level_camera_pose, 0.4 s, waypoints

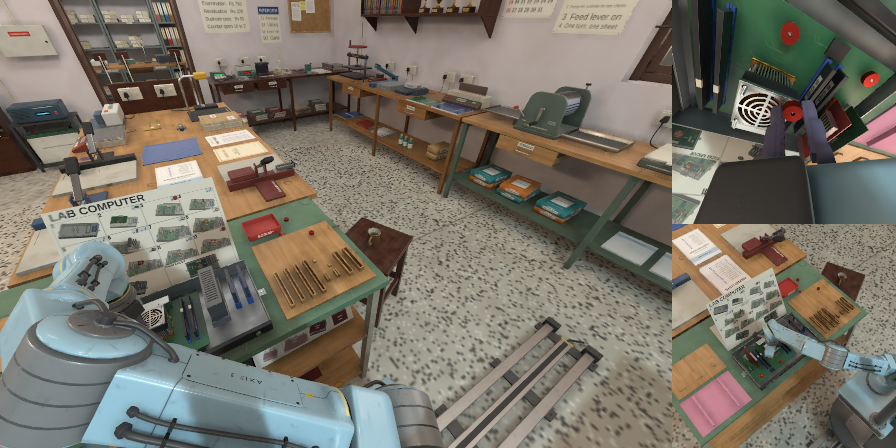R -465 569 345, 0 100 0, -37 0 -93, 18. Base. Camera 667, 0 62 79, 100 0 0
R384642336500600500463500407018 B500500500

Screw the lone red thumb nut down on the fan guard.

R385642336500600500463500407033
